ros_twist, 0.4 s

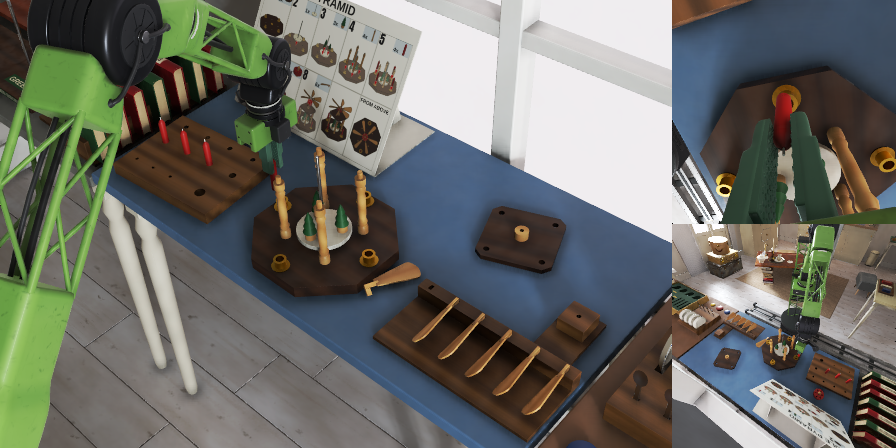R 955 -10 870, 0 1 -100, 94 -34 0, 12. Base. Camera -194 -662 1950, 66 31 -68, 37 -93 -6

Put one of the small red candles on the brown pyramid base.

twist: {linear: {x: -0.010, y: -0.023, z: -0.034}, angular: {x: 0.00, y: 0.00, z: -0.09}}
gripper: {position: 0.000}
cmd_vel: {linear: {x: 0.000, y: 0.000}, angular: {z: 0.000}}
